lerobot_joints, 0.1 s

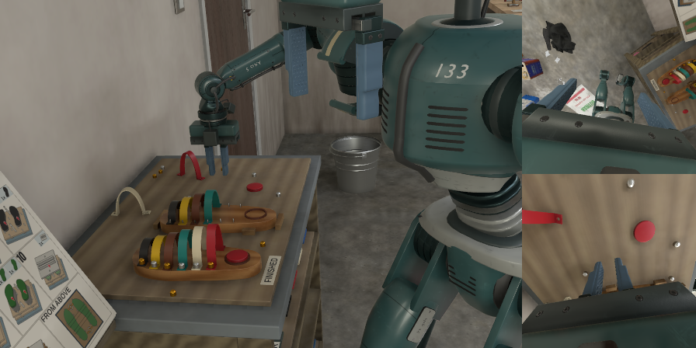R joints 76 118 -97 106 -89 69 -62, 196 -593 75, 0 0 -100, -76 65 0, 22. L joints 149 31 -116 91 -42 99 -128, 390 147 443, 0 0 -100, 0 -100 0, 110. Torso joints 365. Base. Camera 745 638 605, -44 -81 -38, -86 50 -7
{"right_j1.pos": 75.8, "right_j2.pos": 117.7, "right_j3.pos": -97.0, "right_j4.pos": 105.6, "right_j5.pos": -88.6, "right_j6.pos": 69.4, "right_j7.pos": -62.3, "right_grip.pos": 20, "left_j1.pos": 148.9, "left_j2.pos": 30.7, "left_j3.pos": -116.1, "left_j4.pos": 91.2, "left_j5.pos": -41.5, "left_j6.pos": 98.6, "left_j7.pos": -127.6, "left_grip.pos": 100, "t1.pos": 364.9, "forward.pos": 0.0, "left.pos": 0.0, "turn_left.pos": 0.0}

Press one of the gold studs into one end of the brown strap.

{"right_j1.pos": 76.1, "right_j2.pos": 118.6, "right_j3.pos": -98.9, "right_j4.pos": 97.0, "right_j5.pos": -85.7, "right_j6.pos": 68.4, "right_j7.pos": -72.4, "right_grip.pos": 20, "left_j1.pos": 148.9, "left_j2.pos": 30.6, "left_j3.pos": -116.1, "left_j4.pos": 91.2, "left_j5.pos": -41.5, "left_j6.pos": 98.6, "left_j7.pos": -127.6, "left_grip.pos": 100, "t1.pos": 365.0, "forward.pos": -0.1, "left.pos": 0.1, "turn_left.pos": 0.0}
